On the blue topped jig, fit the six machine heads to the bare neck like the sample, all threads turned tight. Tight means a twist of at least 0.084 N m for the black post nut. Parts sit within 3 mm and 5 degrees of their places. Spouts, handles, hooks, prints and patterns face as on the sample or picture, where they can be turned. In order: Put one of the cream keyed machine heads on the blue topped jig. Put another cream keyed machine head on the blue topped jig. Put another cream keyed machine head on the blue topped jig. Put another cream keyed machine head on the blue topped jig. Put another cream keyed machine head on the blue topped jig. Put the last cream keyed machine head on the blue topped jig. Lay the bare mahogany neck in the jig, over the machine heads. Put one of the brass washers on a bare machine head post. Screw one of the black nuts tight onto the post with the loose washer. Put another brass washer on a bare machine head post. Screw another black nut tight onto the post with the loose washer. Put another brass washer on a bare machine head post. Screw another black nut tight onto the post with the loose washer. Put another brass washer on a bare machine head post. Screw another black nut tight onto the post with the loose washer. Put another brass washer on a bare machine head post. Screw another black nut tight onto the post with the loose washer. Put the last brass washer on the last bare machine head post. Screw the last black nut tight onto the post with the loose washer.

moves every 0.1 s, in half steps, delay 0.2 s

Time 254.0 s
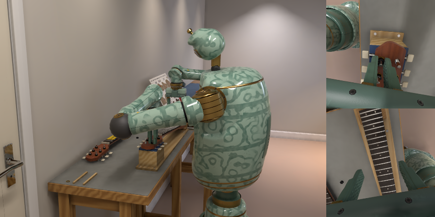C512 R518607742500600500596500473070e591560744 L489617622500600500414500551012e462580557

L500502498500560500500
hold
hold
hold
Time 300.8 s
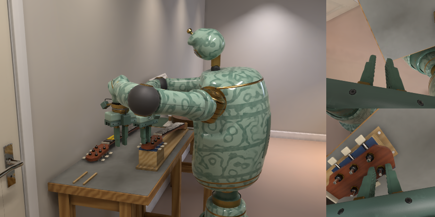C512 R481616624500600500443501418020e496563695 L460600566500600500579500561020e484543497

R500500500500396500500
R502498500500396500500
R502498500500396500500
R500498500500396500500
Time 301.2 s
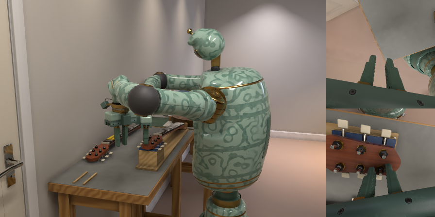C512 R481617624500600500519500402020e496557695 L460600566500600500579500561020e484543497

R500498500500398498500
R500500500500398498500
R500500500498398500500e502486500
R502498500498406500500
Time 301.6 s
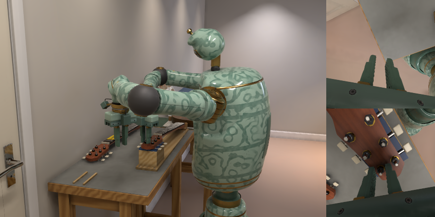C512 R481616624500600501583500445020e496551694 L460600566500600500579500561020e484543497

R502498500500420500480
R500500500500444500500
R500500500500470500500
R500500502500510500500
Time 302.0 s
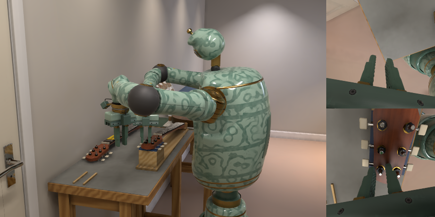C512 R481616624500600500599500512020e496547693 L460600566500600500579500561020e484543497

R500500502500548500500
R500500500500578500500
R500500500500594500500
R500500500500598502500
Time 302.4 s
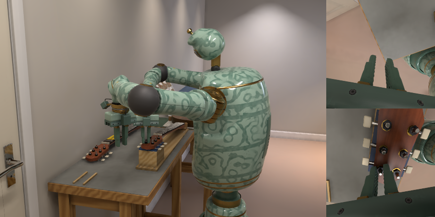C512 R481616624500600500600500508012e496547694 L460600566500600500579500561020e484543497

R502500500502598502500e498528504
R502500500500598500500
R502500500500600500500
R502500500500600500500
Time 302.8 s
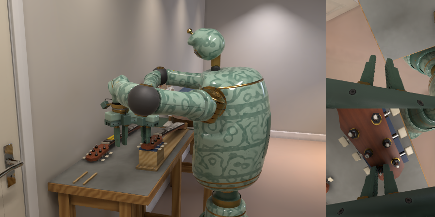C512 R481616624500600500579500439012e496552694 L460600566500600500579500561020e484543497

R502502500500598500500
R502502500500598500500
R502502500500598500500
R502502500500598500500
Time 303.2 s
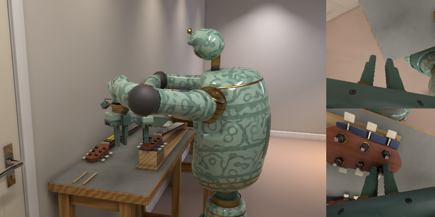C512 R481616624500600500516500401012e496558695 L460600566500600500579500561020e484543497

R502502500500600500500
R502502500500600500500
R502502500502598500500
R502502500502596500500
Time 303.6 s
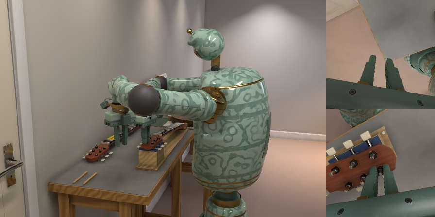C512 R481616624500600500444500417012e496563695 L460600566500600500579500561020e484543497

R502502500500592500500e504536496
R502502500500580500500
R502502500500566500500
R502502500500538500500
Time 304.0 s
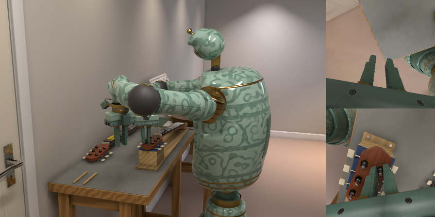C512 R481616624500600500403500476012e496569694 L460600566500600500579500561020e484543497

hold
R502502500500502500500
hold
R502502500500500500510 L502498500500500500540
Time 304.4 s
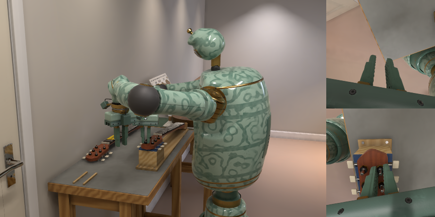C512 R481616624500600500400500507012e497572694 L460600566500600500579500561020e484543497

R502502500500500500508 L502498500500500500540
L500500500500500500540
L500500500500500500520
hold
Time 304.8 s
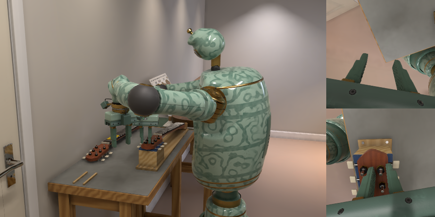C512 R481617624500600500400500508020e497573694 L460600566500600500579500561060e484543497

hold
hold
R502490500
R502478500
R500462498
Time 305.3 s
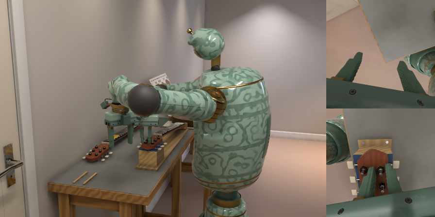C512 R481617624500600500400500508020e497573694 L460600566500600500579500561070e484543497

R500446500500498500500
R504434512500494500500
R508432528500490500540
R518446556500480500540
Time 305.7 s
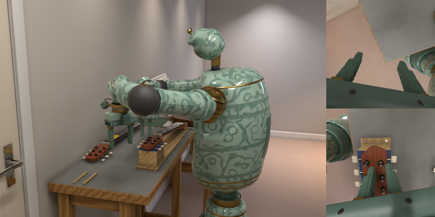C512 R481607624500600500400500506020e496567694 L460600566500600500579500561070e484543497

R526464584500470500529
R528472596500466500500
R530474600500464498500
R530474600500462498500
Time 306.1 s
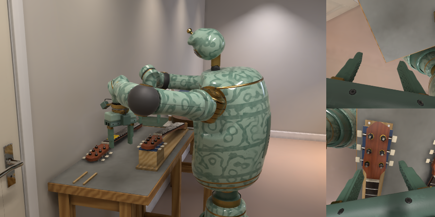C512 R485596638500600500401500489070e500559705 L460600566500600500579500561070e484543497

R530474598500464498500
R530476594502466498500
R526480584502470500500
R518484560500478500500
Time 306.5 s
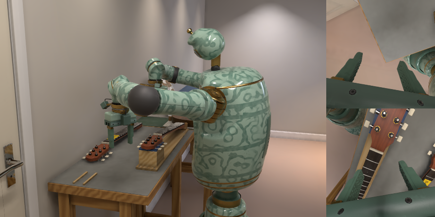C512 R491591660500600499407500462070e514553724 L460600566500600500579500561070e484543497

R512490538500486498500
R506496518
hold
R500500500502500500500
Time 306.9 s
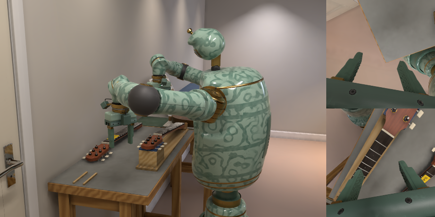C512 R495588672500600499414500449070e527550734 L460600566500600500579500561070e484543497

hold
hold
hold
hold
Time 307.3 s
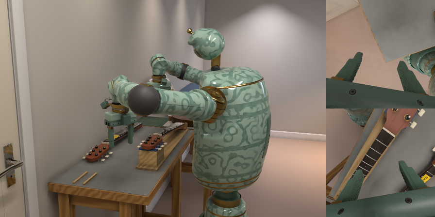C512 R495588672500600500414500449070e528549734 L460600566500600500579500561070e484543497

hold
hold
hold
hold
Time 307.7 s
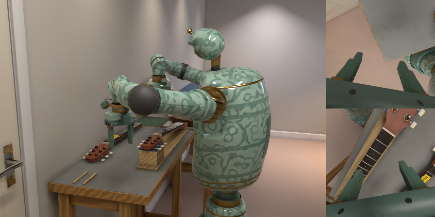C512 R495588672500600500414500449070e528549734 L460600566500600500579500561070e484543497

hold
hold
hold
hold
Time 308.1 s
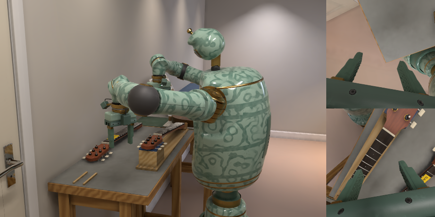C512 R495588672500600500414500449070e528549734 L460600566500600500579500561070e484543497

done
